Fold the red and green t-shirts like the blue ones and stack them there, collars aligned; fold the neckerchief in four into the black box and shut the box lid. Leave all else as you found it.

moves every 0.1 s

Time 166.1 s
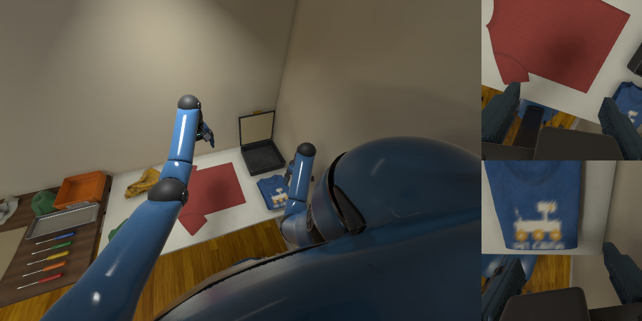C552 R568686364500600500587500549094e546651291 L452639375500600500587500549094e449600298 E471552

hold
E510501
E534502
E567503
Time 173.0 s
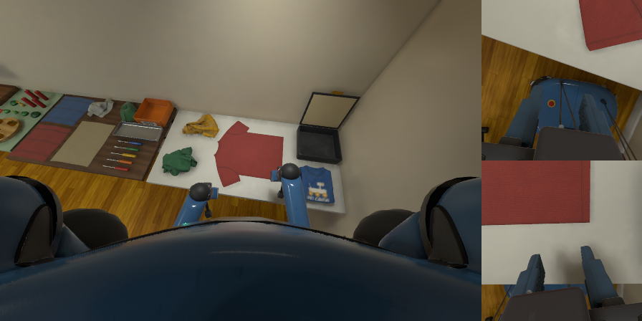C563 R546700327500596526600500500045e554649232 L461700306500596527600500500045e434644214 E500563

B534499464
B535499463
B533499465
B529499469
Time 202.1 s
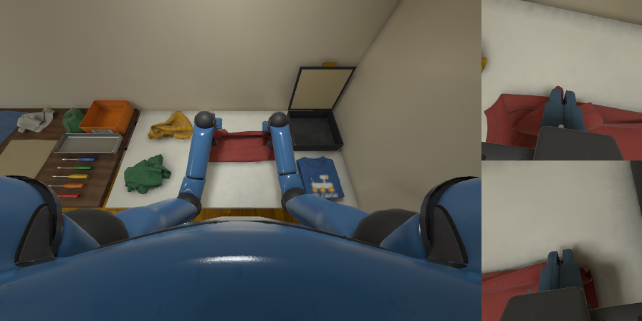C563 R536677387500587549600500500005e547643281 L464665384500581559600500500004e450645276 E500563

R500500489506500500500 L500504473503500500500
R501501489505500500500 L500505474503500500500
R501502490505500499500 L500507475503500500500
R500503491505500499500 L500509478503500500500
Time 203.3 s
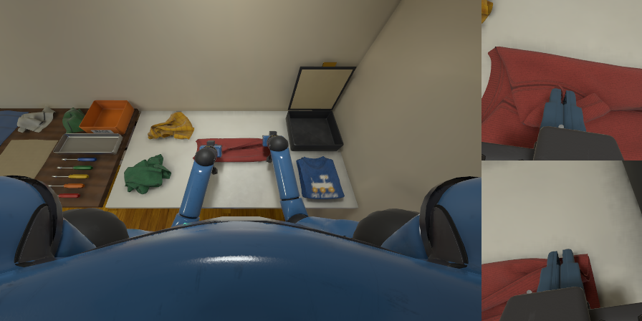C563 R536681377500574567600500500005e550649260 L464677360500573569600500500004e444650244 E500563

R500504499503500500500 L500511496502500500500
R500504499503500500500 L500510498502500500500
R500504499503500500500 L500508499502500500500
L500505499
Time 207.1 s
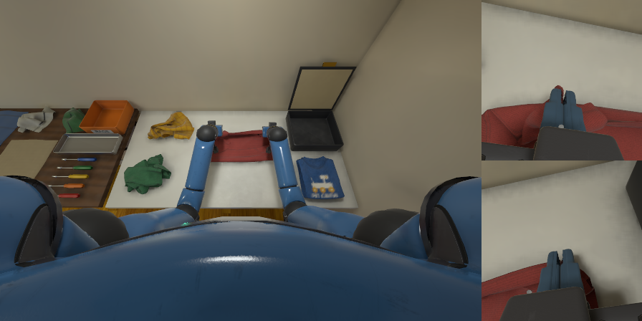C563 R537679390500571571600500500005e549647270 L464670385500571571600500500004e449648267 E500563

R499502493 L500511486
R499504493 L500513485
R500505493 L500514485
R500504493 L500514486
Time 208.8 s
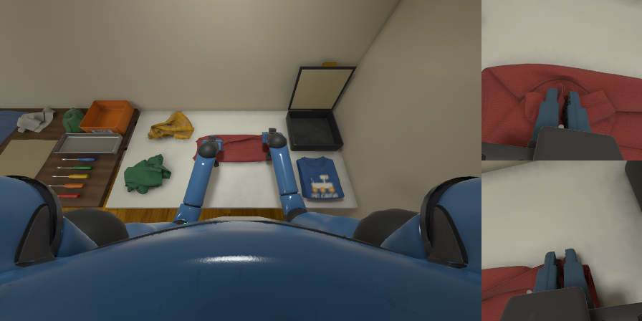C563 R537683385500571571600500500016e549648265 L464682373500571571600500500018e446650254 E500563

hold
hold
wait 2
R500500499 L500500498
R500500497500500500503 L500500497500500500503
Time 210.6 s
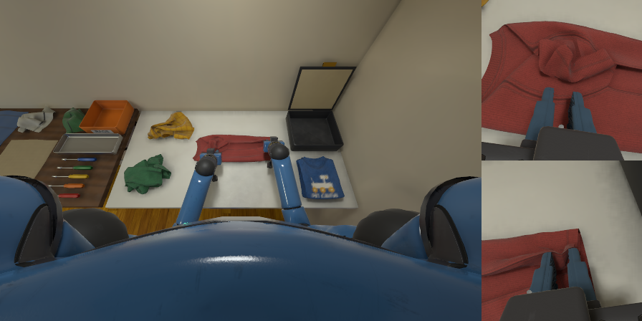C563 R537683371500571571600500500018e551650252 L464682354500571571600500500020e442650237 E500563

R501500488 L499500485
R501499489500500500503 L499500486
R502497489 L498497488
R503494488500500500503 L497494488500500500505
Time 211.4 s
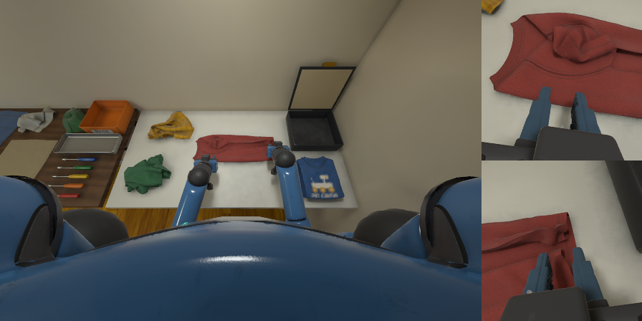C563 R540675361500571571600500500030e553650242 L460675343500571571600500500030e439648226 E500563

R504487492 L494489493
R503492495 L496492496
R501496498 L498496498
hold
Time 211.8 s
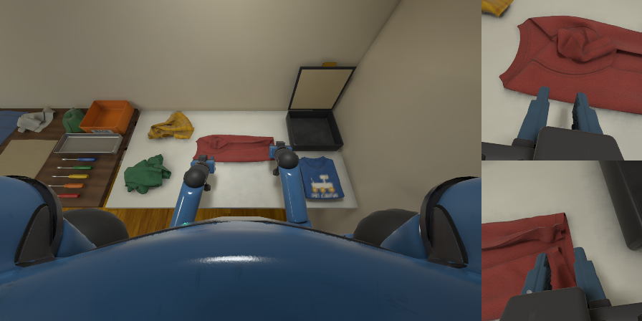C563 R541672358500571571600501500030e553650240 L459672341500571571600500500030e439647224 E500563

hold
R499500502498500500500 L501500504498500500500
R499500505496500500500 L502499509496500500500
R498500509493500500500 L503500515493500500500
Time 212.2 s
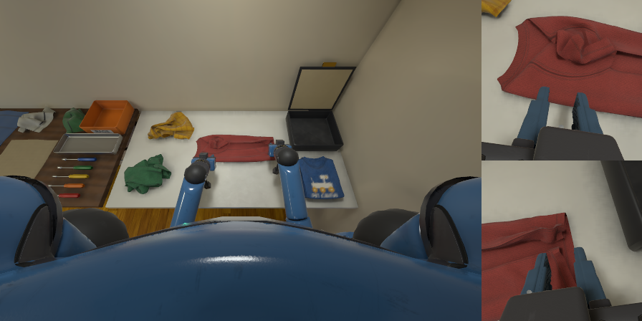C563 R541672360500574568600500500030e553650243 L459672344500574568600500500030e440648227 E500563

R497500513490500500500 L504500520490500500500
R496501517488500500500 L504500526488500500500
R496501519487500500500 L505499530486500500500
R496500519485500500500 L505499532485500500500
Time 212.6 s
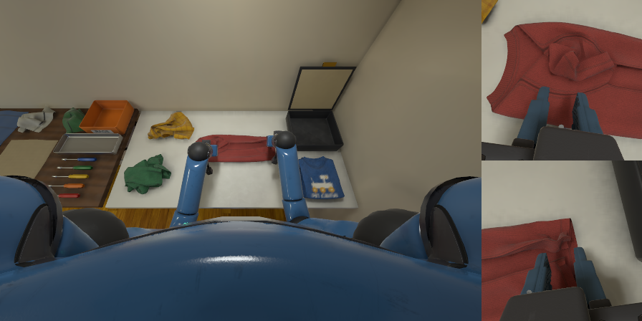C563 R539673367500585553600500500030e550649259 L461672355500585553600500500030e445650248 E500563

R496500519485500500500 L506499532485500500500
R495500520485500500500 L505498531485500501500
R495500519486500500500 L505498530486500500497
R496500517488500500500 L504499527488500500500
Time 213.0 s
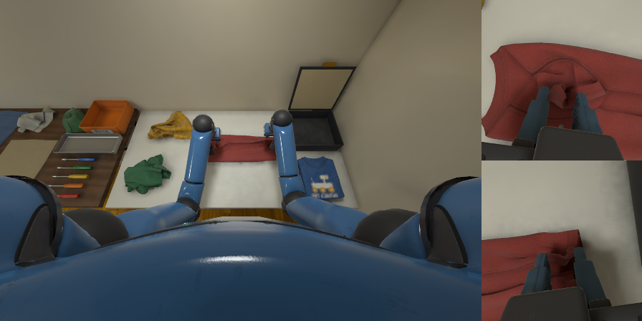C563 R537673376500594533600500500030e548644279 L463672369500595533600500500030e450646274 E500563

R497500514489500500500 L503499524490500500500
R498501513491500500500 L502501521492500500500
R498504512493500500500 L501504518493500500500
R498507511494500500500 L501508517493500500500
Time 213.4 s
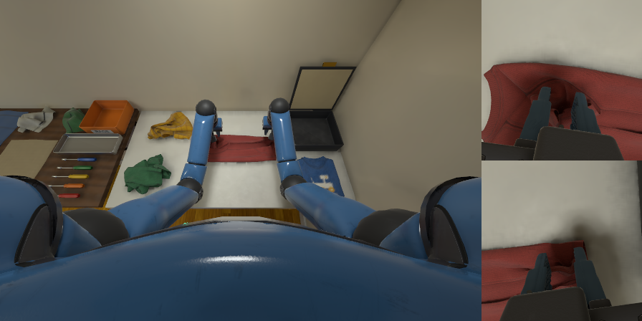C563 R536675382500598520600500500030e546637292 L464673378500598520600500500027e452639289 E500563

R498508510494500500500 L501510516494500500500
R498509508496500500500 L501512513496500500500
R498510505497500500500 L500512508498500500500
R499511502 L500512502
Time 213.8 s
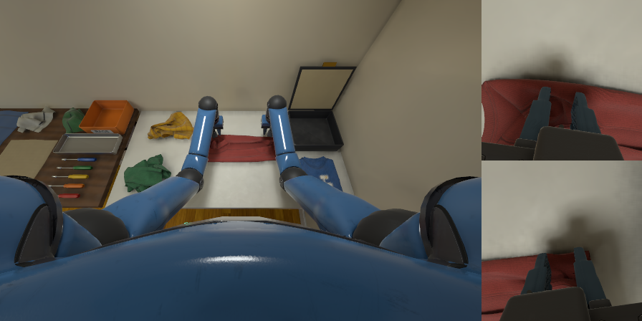C563 R535679385500599513600500500030e545633298 L464679383500599514600500500027e452634297 E500563

R500511500 L500513498
R500510498 L500512495
R500508496 L500509493
R500505493 L501505490
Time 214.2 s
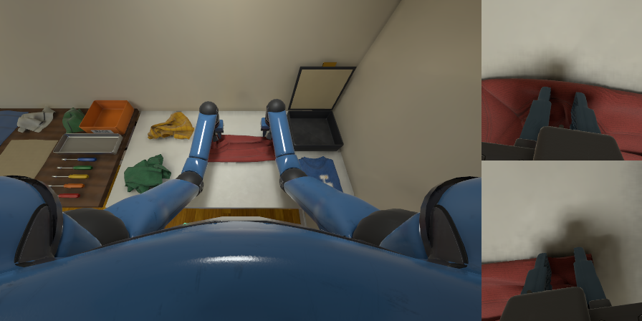C563 R535683384500599514600500500030e545634297 L464684381500599514600500500027e452636295 E500563

R500503489 L500503487
R500502485 L500501484
R500501483 L500500480
R500501484 L500500481
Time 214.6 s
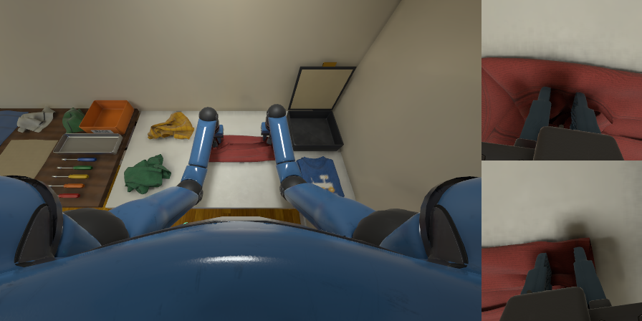C563 R535684377500599514600500500030e546638292 L465684373500599515600500500027e452640288 E500563

R500501487 L500500482
R500501490 L500500482
R500501490 L499501481
R500501490 L499501481
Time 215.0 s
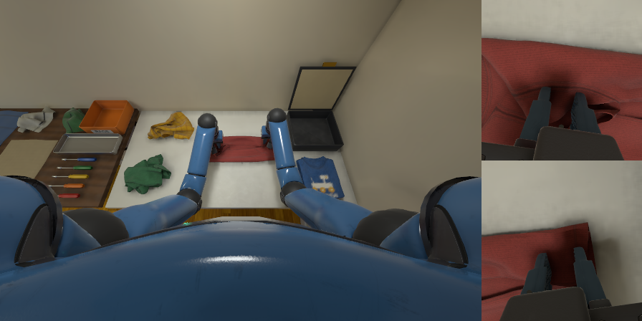C563 R535685372500599514600500500030e546640287 L464685365500599515600500500027e451643281 E500563

R500501491 L500500480
R500500492 L500500480
R500500491 L500500481
R500501491 L500500482
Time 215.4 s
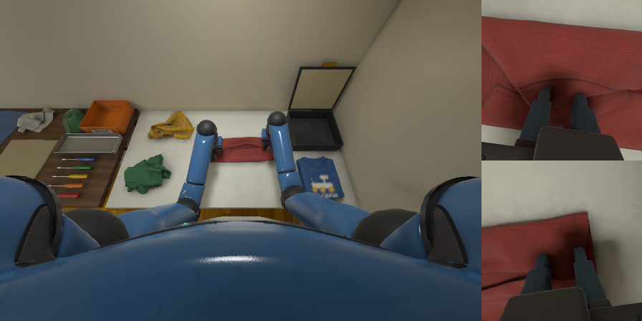C563 R535685369500599514600500500030e547642283 L464685357500599515600500500027e450646273 E500563

R500500492 L499500483
R501501491 L499500484
R501501490 L499500485
R500500489 L499500487
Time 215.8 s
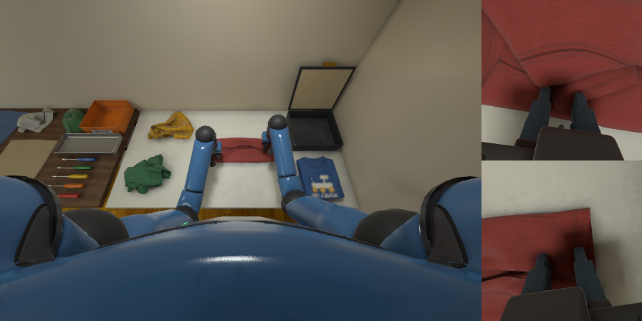C563 R536685365500599514600500500030e547644280 L464685350500599515600500500027e449648266 E500563

R500499489 L499499488
R503496487503500500500 L498496489502500500500
R506491484506500500500 L497492490505500500503
R509485481509500500500 L495487490509500500500
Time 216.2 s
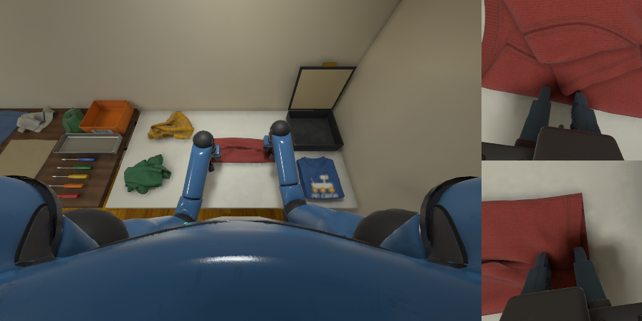C563 R537683358500598520600500500030e548646272 L463682345500598520600500500027e448649260 E500563

R511480480511500500500 L493482491512500500500
R512479480513500500500 L492480492513500500500
R512480482513500500500 L493480493513500500500
R510484487510500500500 L494484495510500500500
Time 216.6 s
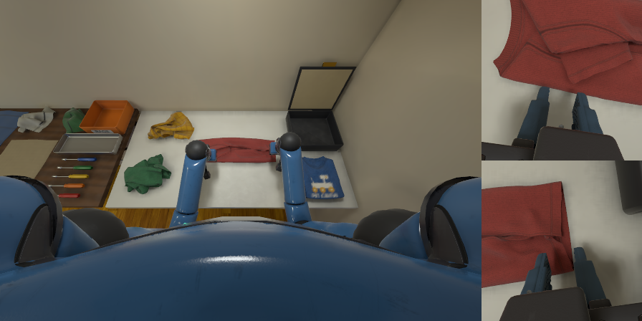C563 R542674350500592538600500500030e551650256 L460674342500592538600500500030e445650249 E500563

R507489492507500500500 L496490497507500500500
R504495497 L498495499
hold
hold
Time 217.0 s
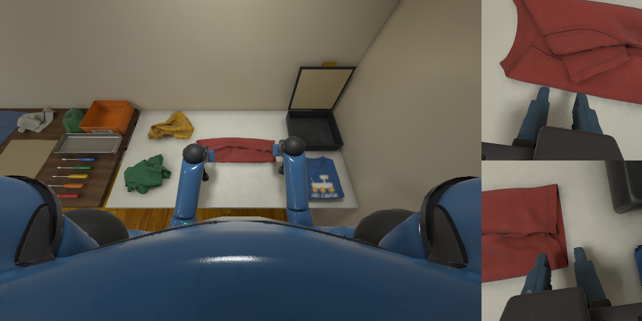C563 R544672349500591542600500500030e552650251 L459672341500591542600500500030e444650245 E500563

hold
R499500500500499500500 L500500500500501500500
R498500500500498499500 L500500501500502500503
R496500501499496499500 L499500502499504501500
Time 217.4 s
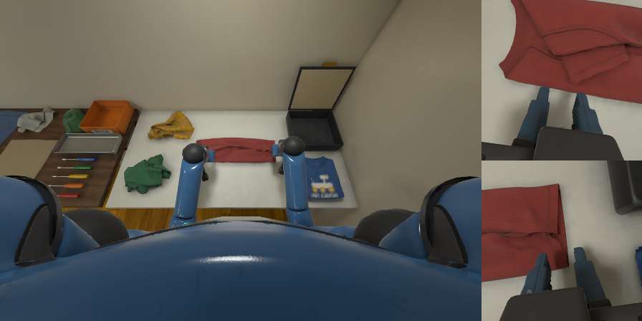C563 R543672349500591542600499502030e552650251 L459672342501591542600500498030e444650245 E500563

R495500502499494499503 L498500503499506501500
R493500503498493499500 L498501504498508501500
R491501502498491499500 L499501504498509502500
R490501502498489498500 L498500504498510502500
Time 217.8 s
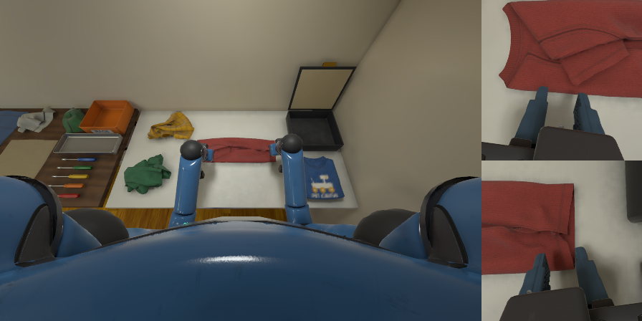C563 R540672350496592539599498515033e551650254 L458672343504592539599502485033e445650247 E500563

R489500503497488498500 L498500505497512502500
R488500504497487498500 L498501506497513503500
R487501504497486497500 L498502506497514503503
R487501505497485497500 L497501507497515503500
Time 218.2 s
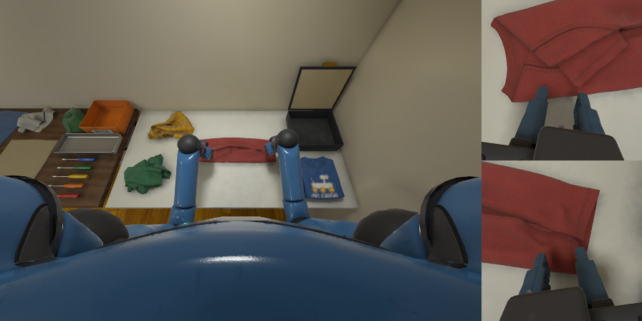C563 R534672352493594534594495535033e550649259 L457673346508594534593505465033e445650253 E500563

R486501505496484497503 L497501507496516503504
R485501505496483497500 L497501508496517503500
R484501505496483497500 L497501508496517503500
R484502505496483497500 L497501508496517503500
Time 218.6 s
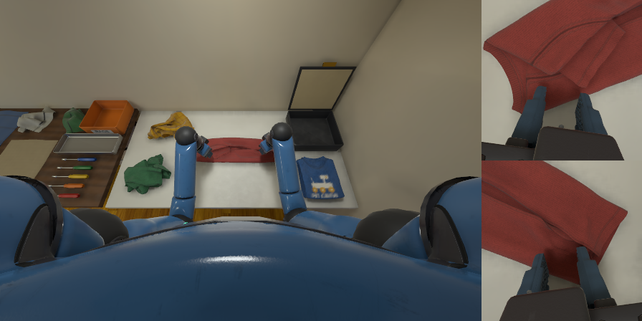C563 R528673354489596526581493558036e548648266 L456673350511596526581506442037e445649260 E500563

R484501505496482497500 L497501508496518503500
R485501505496482497500 L497502508496518504500
R485502505496482497500 L497502508497517504504
R484502505496483497500 L497502508497517503500
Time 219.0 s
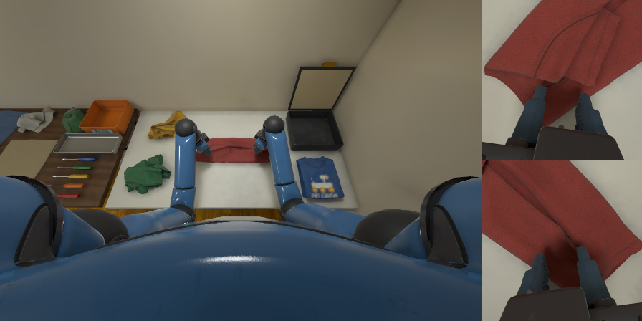C563 R521674356488598516562494579036e546646273 L454674353512598517561506421037e445647268 E500563

R485501505497483497500 L497502507496517503500
R486502505497483497500 L497502507496517504500
R486502505496484497503 L497502508497516504500
R487502505497485497500 L497502507497515503500
